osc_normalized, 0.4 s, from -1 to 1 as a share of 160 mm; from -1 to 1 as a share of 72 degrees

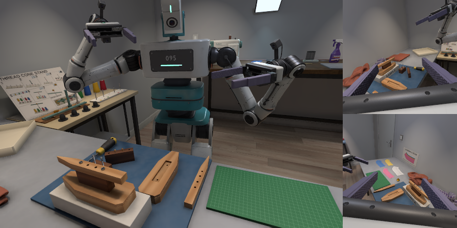R 368 -141 426, 69 67 -29, 69 -72 -1, 128. L 367 234 289, 46 -88 -7, -89 -46 2, 128. Camera 989 221 422, -89 -25 -38, -25 97 -6

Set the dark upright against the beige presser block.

[0.038, 0.059, 0.000, 0.000, 0.000, 0.020, -1.00, -0.021, 0.058, 0.000, 0.000, 0.000, 0.020, -1.00]
